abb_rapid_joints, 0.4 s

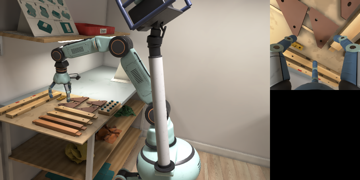R joints -1 19 79 -8 69 -85, 543 -25 69, 1 -13 -99, 3 99 -13, 112, tips 0 -63 147, 56 32 147, -55 32 147. Torso joints 69. Base. Camera -137 1018 534, 22 -93 -31, -96 -27 12
MoveAbsJ [-0.8,18.5,79.2,-8.2,68.9,-84.7], vmax, fine, tool0;
g_MoveTo 111.8;
Set_thumb [0.0,-63.4,147.3];
Set_index [55.6,32.2,147.0];
Set_middle [-55.5,31.8,146.8];
Set_torso [68.9];
Set_base [0.0,0.0,0.0];

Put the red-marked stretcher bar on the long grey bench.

MoveAbsJ [-2.1,27.3,64.6,-5.2,70.0,-72.3], vmax, fine, tool0;
g_MoveTo 83.3;
Set_thumb [0.0,-54.6,147.1];
Set_index [40.1,23.3,146.9];
Set_middle [-39.7,22.4,146.7];
Set_base [0.1,0.1,0.0];
